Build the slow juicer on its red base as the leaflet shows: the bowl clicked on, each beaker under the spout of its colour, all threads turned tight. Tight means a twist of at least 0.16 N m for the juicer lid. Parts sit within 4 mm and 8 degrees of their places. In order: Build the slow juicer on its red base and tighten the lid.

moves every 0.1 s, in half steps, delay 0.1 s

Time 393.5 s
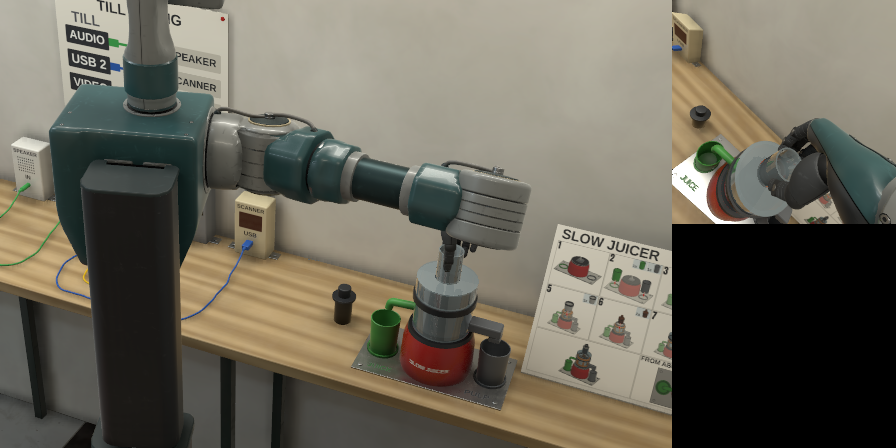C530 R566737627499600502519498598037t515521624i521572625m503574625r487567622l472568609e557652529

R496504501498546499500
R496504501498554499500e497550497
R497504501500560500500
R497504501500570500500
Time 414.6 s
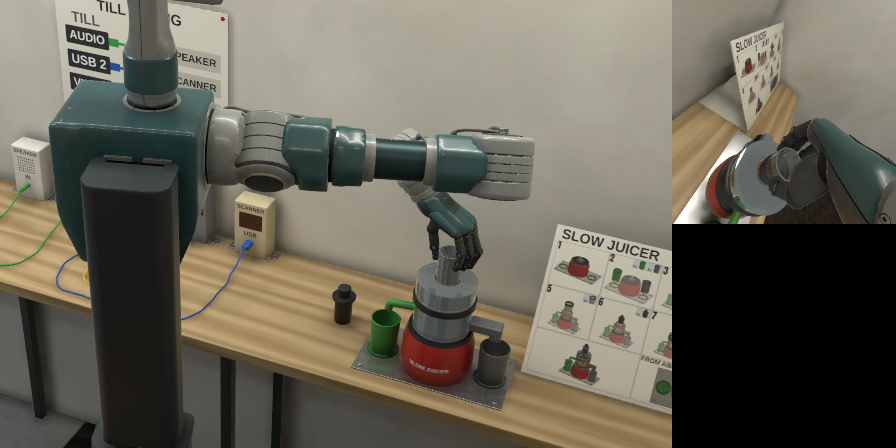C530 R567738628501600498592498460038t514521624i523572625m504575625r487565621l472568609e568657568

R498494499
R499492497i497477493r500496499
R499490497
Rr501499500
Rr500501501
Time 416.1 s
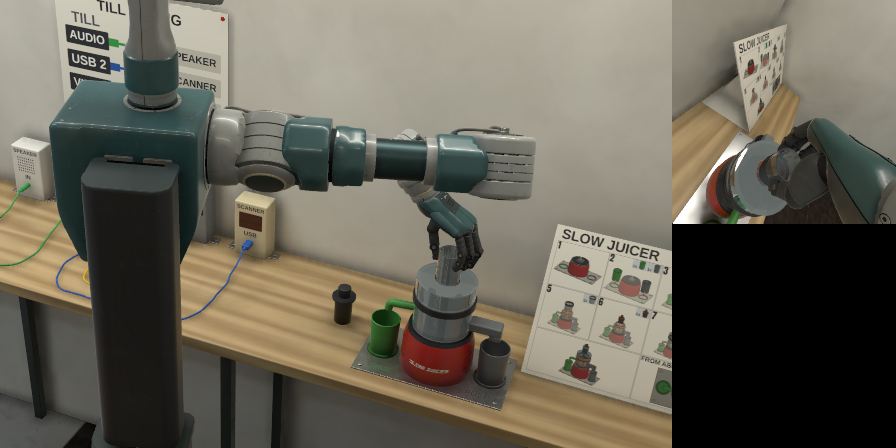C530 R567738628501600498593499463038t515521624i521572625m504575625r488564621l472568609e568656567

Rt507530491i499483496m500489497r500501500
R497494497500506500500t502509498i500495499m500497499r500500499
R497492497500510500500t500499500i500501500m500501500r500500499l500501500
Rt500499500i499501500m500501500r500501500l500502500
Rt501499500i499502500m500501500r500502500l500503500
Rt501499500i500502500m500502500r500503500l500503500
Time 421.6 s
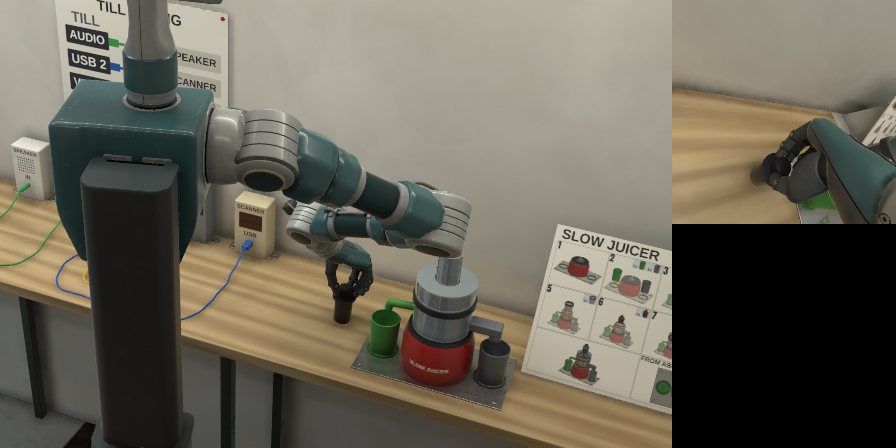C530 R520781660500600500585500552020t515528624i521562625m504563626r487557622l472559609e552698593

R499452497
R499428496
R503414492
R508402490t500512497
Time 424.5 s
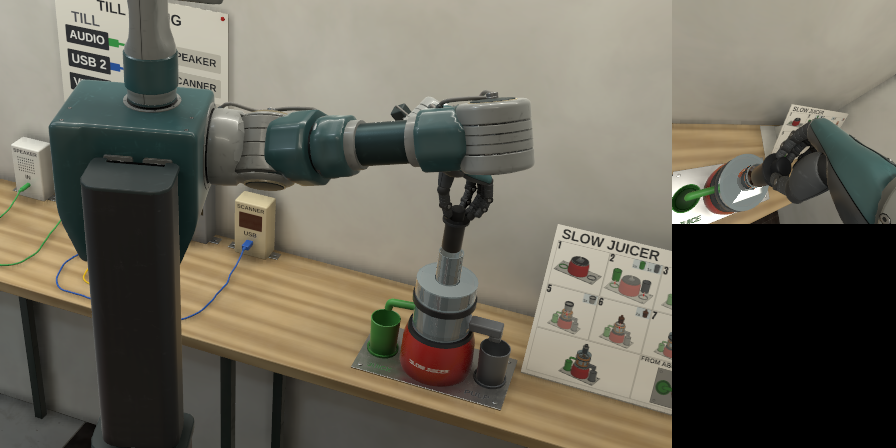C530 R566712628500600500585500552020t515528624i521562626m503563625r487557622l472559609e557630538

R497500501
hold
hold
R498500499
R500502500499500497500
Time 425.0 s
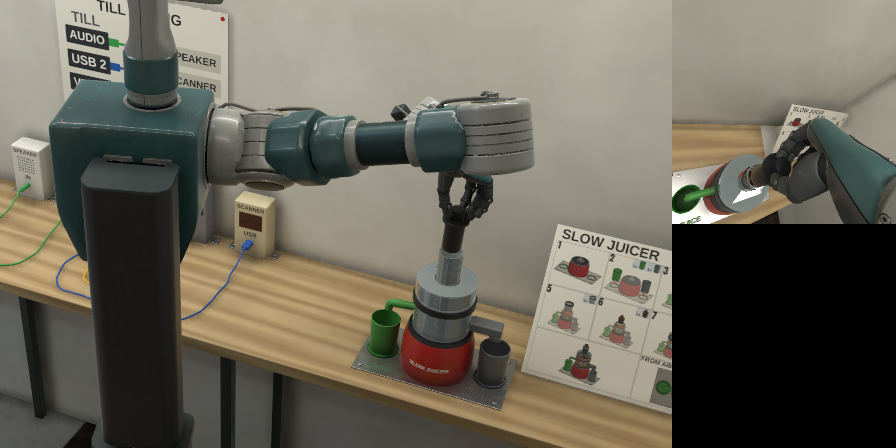C530 R566712628500600500585500552020t515528624i521562626m504563625r487557622l472559609e558630538

R499504502
R499506504499500497500
R497508501
R498510499
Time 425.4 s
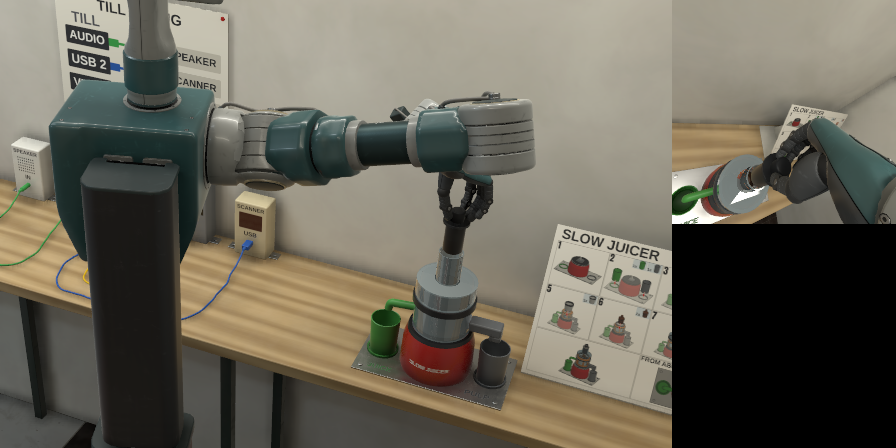C530 R567713628501600499585499553020t515528624i521562626m504563625r487557622l472559609e558631539

R496510499
R498510499
R498510499
R498510499
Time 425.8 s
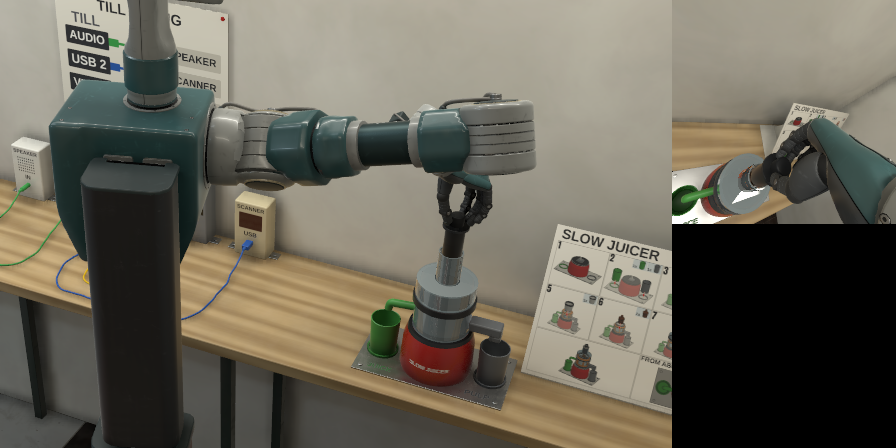C530 R567716628501600499585499553020t515528624i521562626m504563625r487557622l472559609e559632540

R496510499
R497510501
R497512501
R498512499
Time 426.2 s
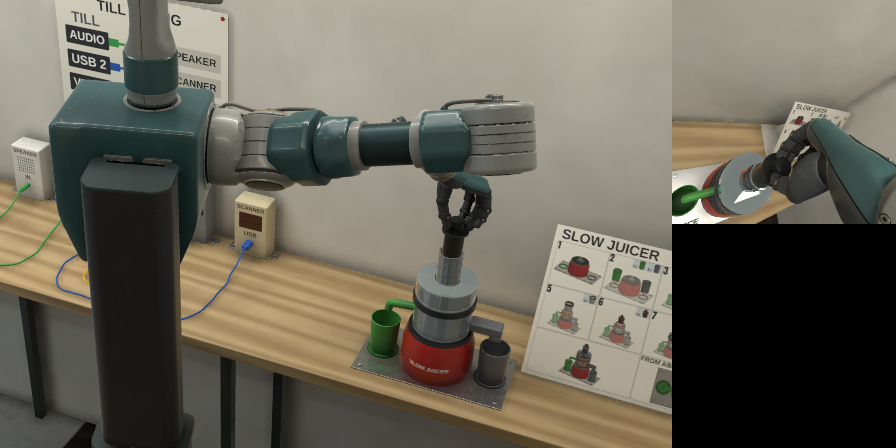C530 R567718628501600499585499553020t515528624i521562626m504563625r487557622l472559609e559632541

R496510499
R496508499
R496510499
R498510499t500511497
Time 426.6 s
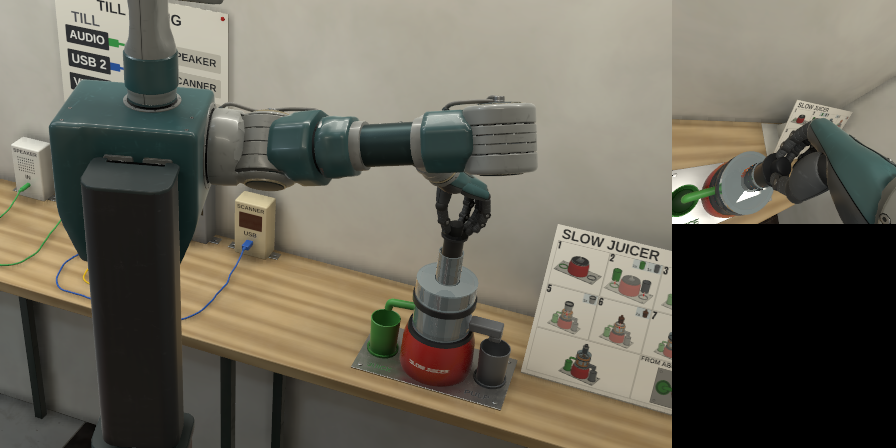C530 R567721628501600499585499552020t515528624i521562626m504563625r487557622l472559609e560633542

R498510499
R497510501
R498510499
R498510499
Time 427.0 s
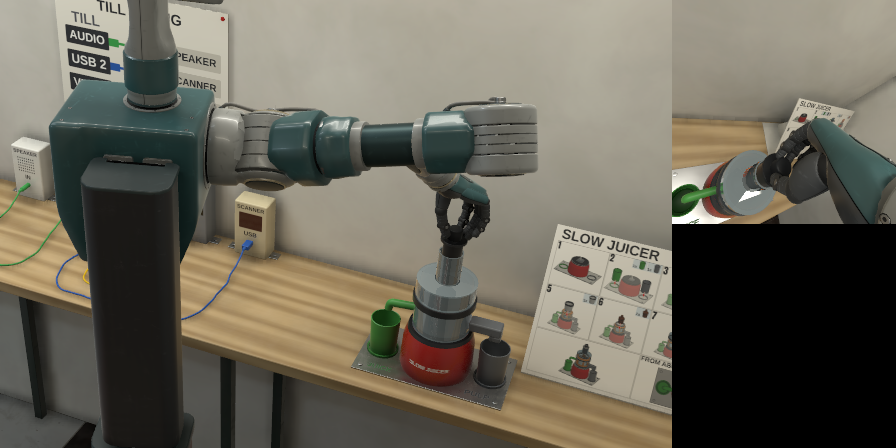C530 R567723628501600499585499553020t515528624i521562625m504563625r487557622l472559609e561634543

R498510499
R498510499
R498510499
R498510499
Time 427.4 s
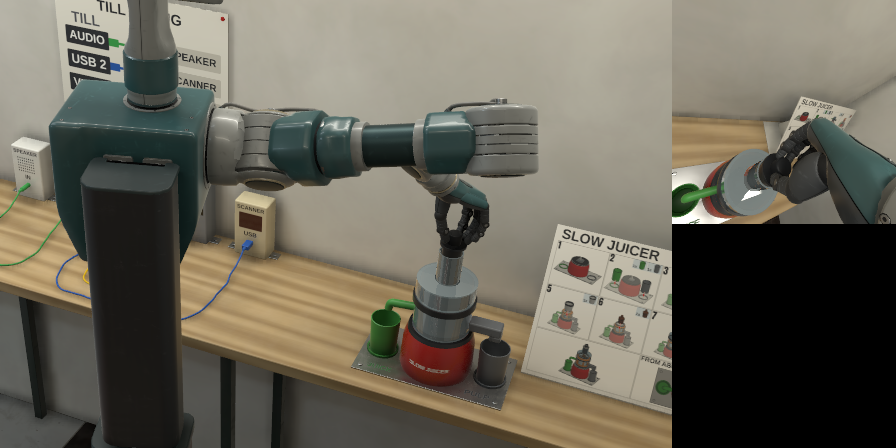C530 R567726628501600499585500553020t515528624i521562625m504563625r487557622l472559609e561635544

R498510499
R498510499
R498510499
R498510499
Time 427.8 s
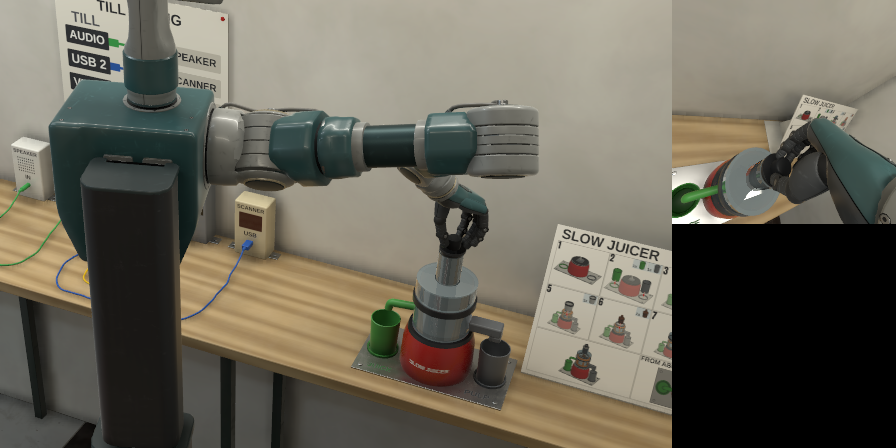C530 R567728628501600499585500553020t515528624i521562625m504563625r487557622l472559609e562636546

R497510501
R497512501
R498512499t500513497
R498498499t501515496i500493498
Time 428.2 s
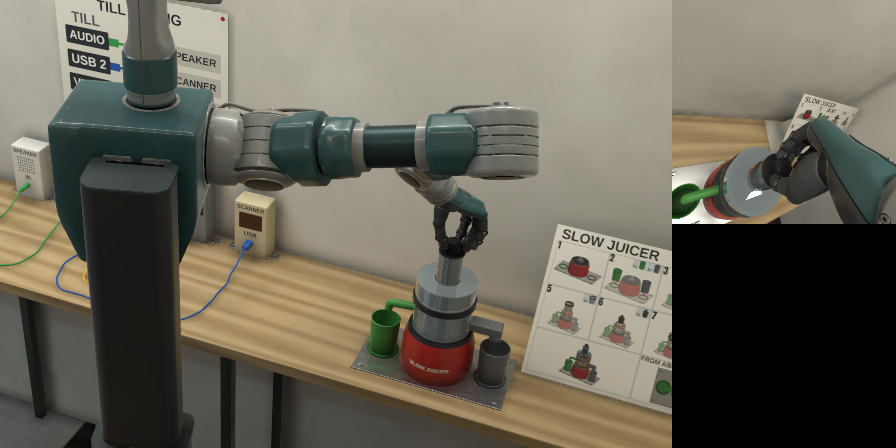C530 R567730628501600500585499552020t515527624i521561625m504562625r487557622l472559609e562637547

hold
hold
hold
hold
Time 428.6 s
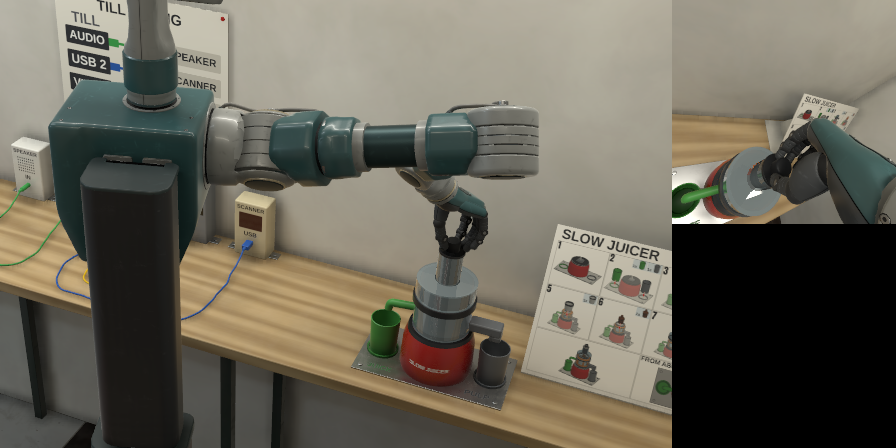C530 R567729628501600499585499552020t515527624i521561625m504563625r487557622l472559609e562637546

hold
R498498499t500507498i500496499m500498499
Rt500501500i500500501m500499500
Rt500499500i500501500m500501500r500501500l500501500
Rt500499500i500502500m500502500r500502500l500502500
Rt500498500m500503500r500503500l500503500
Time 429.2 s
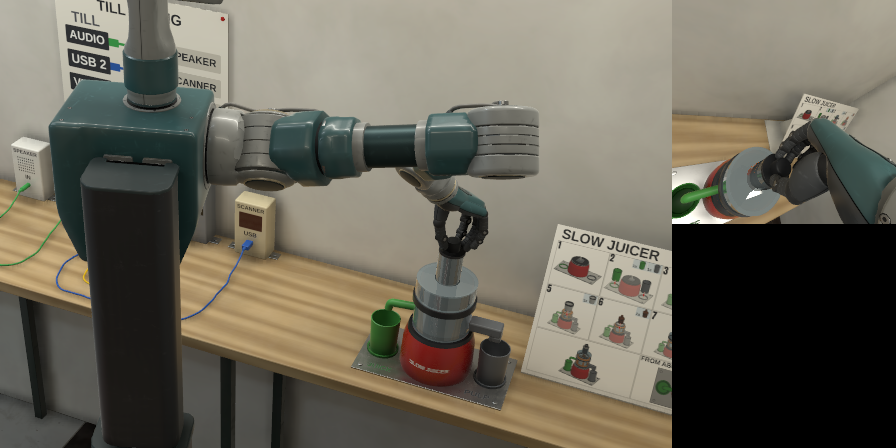C530 R567729628501600499585499553022t515526624i522562626m504563625r487557622l472559609e562636546

Rt500498500i500503500m500503500r500504500l500504500
Rt500492500i500510500m500509500r500513500l499512500
Rt500492500i499511500m500509500r500512500l499514500
Rt500496500r500511500l500511500
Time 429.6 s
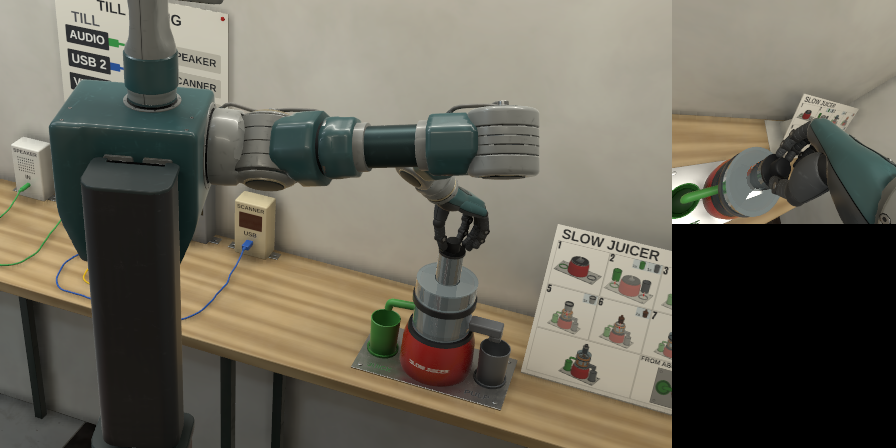C530 R567729628501600499585499553030t515522624i522567626m504568625r487564622l472565610e562636546

Rm500503500r500506500l501507500
R496496499r500504500
R496480499
R499462496t500499500i500502500m500502500r500502500l500502500
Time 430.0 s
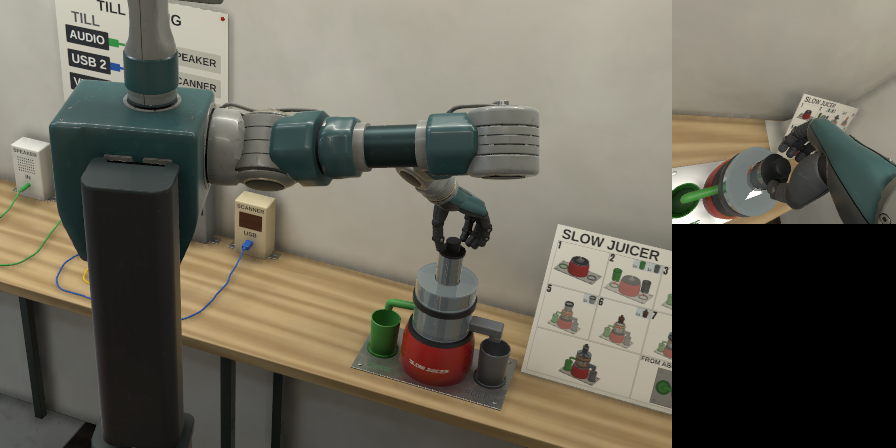C530 R567729628501600499585499553042t515518624i521575626m504575625r487575622l472578610e562636546

R511450481t500493500i500507500m500507500r500507500l500507500
R525448460502500501500t500487500i500512500m500512500r500513500l500512499
R537454441t500484500i500516500m500516500r500516500l500514497
R546464427t500487500m500512500r500512500
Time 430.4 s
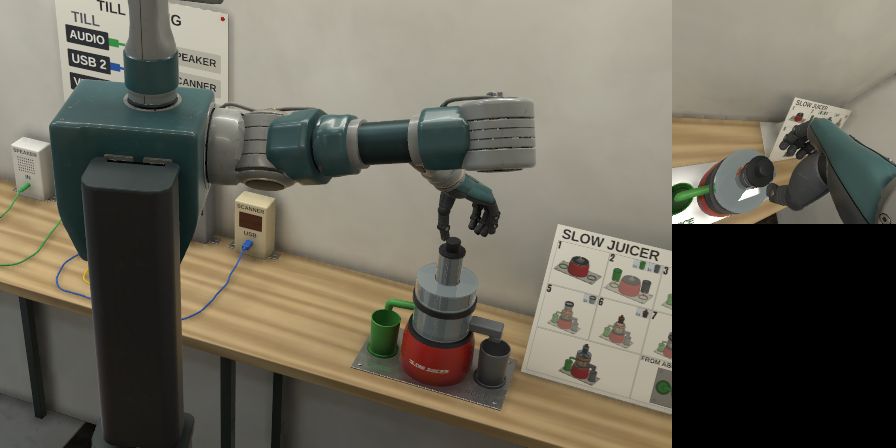C530 R570720624501600500585499553055t515512624i521582626m504582625r487583622l472586610e558630539

R552474423t500493500l500506498
R552480423499500502500
R550486429l501500500
R544492437i500501500l500499500
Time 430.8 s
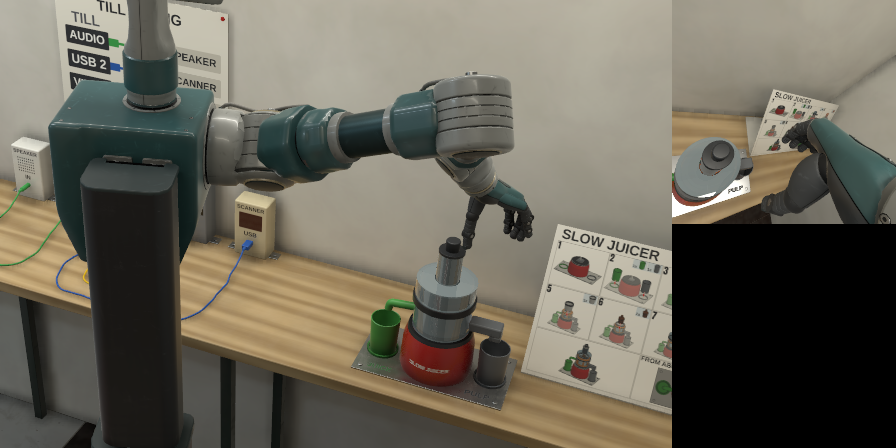C530 R580714608500600500585500553079t515499624i521593626m504594625r487594622l472596607e546618527

R532502454
R519508471l500501500
R507508486l500501500
hold
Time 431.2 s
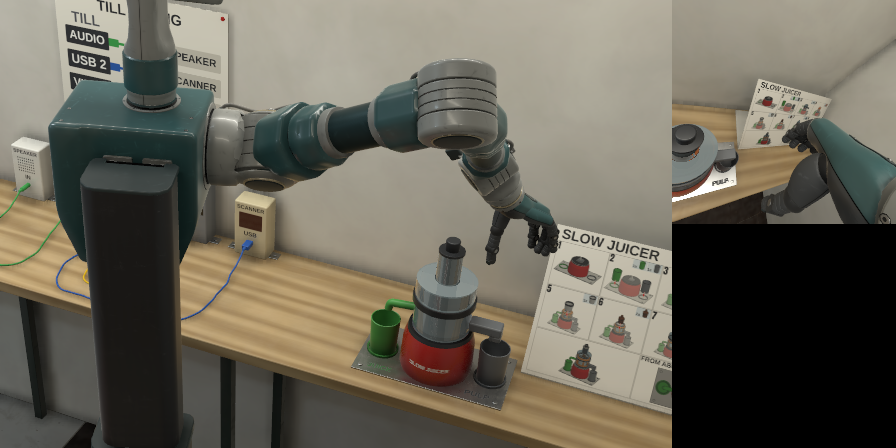C530 R588714598500600500585500553080t515499624i521594626m504594625r487595622l472596607e541614524

R497500501
hold
hold
hold
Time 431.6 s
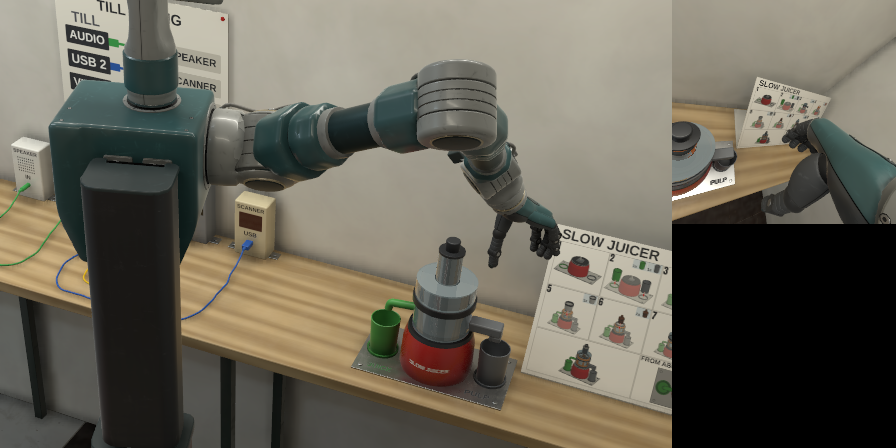C530 R588714597500600500585500553080t515499624i521594626m504594625r487595622l472596607e541614524

hold
R497500503
hold
hold
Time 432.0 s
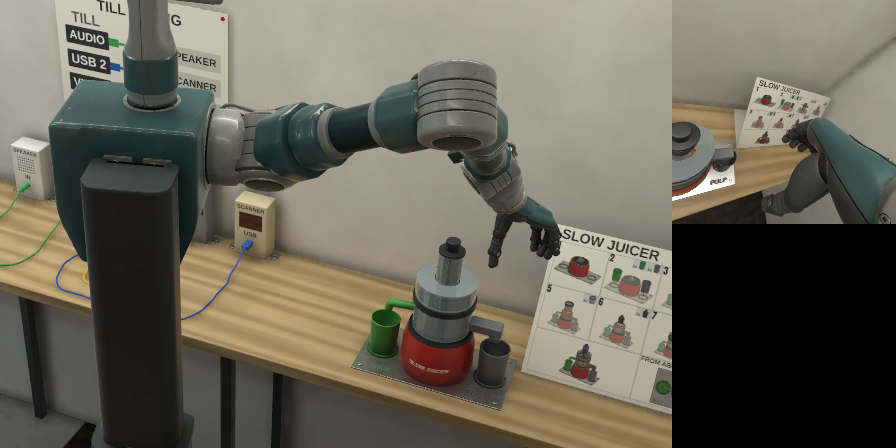C530 R588714597500600500585500553080t515499624i521594626m504594625r487595622l472596607e541614524

hold
hold
hold
hold
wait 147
done
